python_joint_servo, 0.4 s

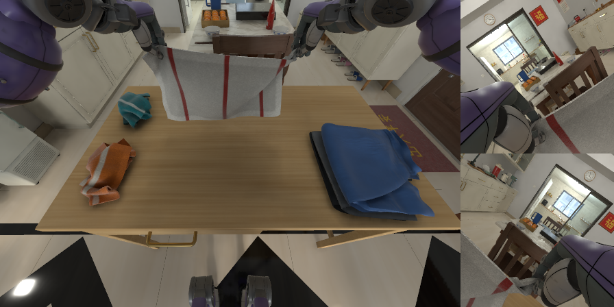R joints 126 56 -81 113 52 -63 55, 615 -170 1033, 34 6 -94, 93 16 34, 0, tips 14 52 120, 21 57 126, 4 50 123, -12 50 122. L joints 101 50 -48 112 47 -75 41, 616 176 1033, 34 -6 -94, -92 16 -34, 0, tips 16 -46 121, 22 -57 125, 3 -55 124, -12 -51 122. Torso joints 344. Base. Head 0 54. Camera 182 0 1213, 58 0 -81, 0 -100 0
right.servo_j([2.199, 0.976, -1.412, 1.964, 0.916, -1.097, 0.955])
right.gripper.move(0.000)
right.move_thumb(0.014, 0.052, 0.120)
right.move_index(0.021, 0.057, 0.126)
right.move_middle(0.004, 0.050, 0.123)
right.move_ring(-0.012, 0.050, 0.122)
left.servo_j([1.755, 0.865, -0.833, 1.960, 0.818, -1.317, 0.723])
left.gripper.move(0.000)
left.move_thumb(0.016, -0.046, 0.121)
left.move_index(0.022, -0.057, 0.125)
left.move_middle(0.003, -0.055, 0.124)
left.move_ring(-0.012, -0.051, 0.122)
torso.move(0.344)
base.move(0.000, 0.000, 0.000)
head.move(0.000, 0.951)

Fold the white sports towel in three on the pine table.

right.servo_j([2.198, 0.977, -1.412, 1.964, 0.917, -1.096, 0.954])
right.move_thumb(0.021, 0.080, 0.101)
right.move_index(0.019, 0.032, 0.113)
right.move_middle(0.005, 0.043, 0.119)
left.move_thumb(0.021, -0.078, 0.100)
left.move_index(0.019, -0.031, 0.113)
left.move_middle(0.004, -0.045, 0.119)
